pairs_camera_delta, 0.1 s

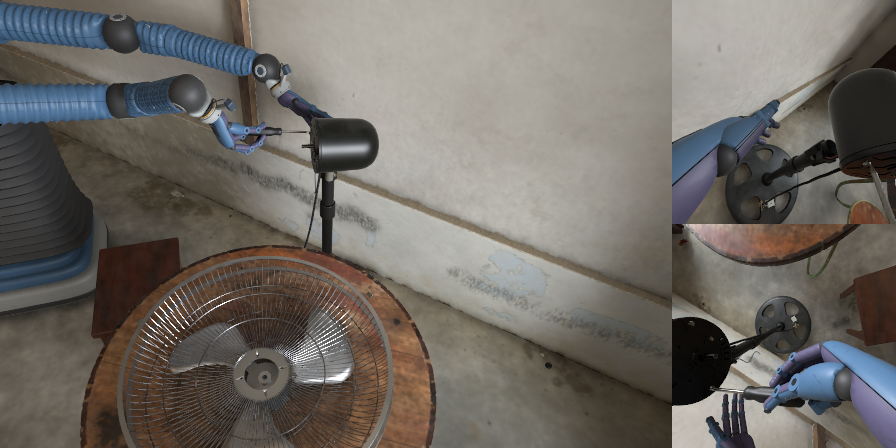R -205 -253 1282, 71 -19 68, -17 89 43, 16, tips 14 27 144, 23 56 142, 7 62 143, -9 36 58. L -95 -259 1407, 13 97 -23, -78 -4 -63, 5, tips 62 -120 84, 26 -137 132, -5 -143 138, -21 -132 135. Camera 1616, 5 -68 -73

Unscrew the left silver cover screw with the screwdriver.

R: position x=+1 y=-2 z=+2 rotation rx=-9.9 ry=+0.6 rz=-1.9 grip=-14 thumb thumb_x=+2 thumb_y=+25 thumb_z=-2 index index_x=-1 index_y=-8 index_z=-3 middle middle_x=-1 middle_y=-17 middle_z=-7 ring ring_x=+0 ring_y=+0 ring_z=+0 | L: position x=+0 y=+0 z=+0 grip=+1 thumb thumb_x=+0 thumb_y=-1 thumb_z=+0 middle middle_x=+0 middle_y=+0 middle_z=+0 ring ring_x=+0 ring_y=-1 ring_z=+0
